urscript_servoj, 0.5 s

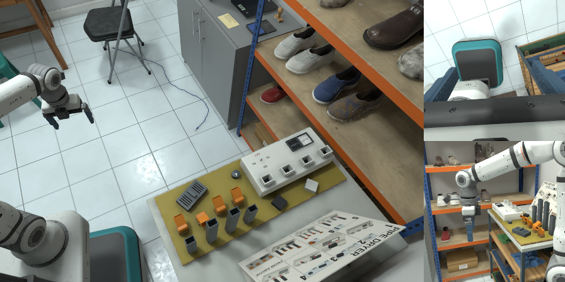R joints 30 -3 114 0 69 -30, 387 -185 211, 0 0 -100, 0 -100 0, 110. Torso joints 360. Base. Camera -306 -508 1044, 52 -14 -84, -23 -97 2
servoj([0.5166, -0.0526, 1.9887, 0.0022, 1.2048, -0.5171])
rq_move(0)
set_torso([0.360])
set_base([0.000, 0.000, 0.0000])

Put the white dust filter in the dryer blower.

servoj([0.5163, -0.0517, 1.9881, 0.0019, 1.2050, -0.5167])
set_base([0.073, -0.005, -0.1262])
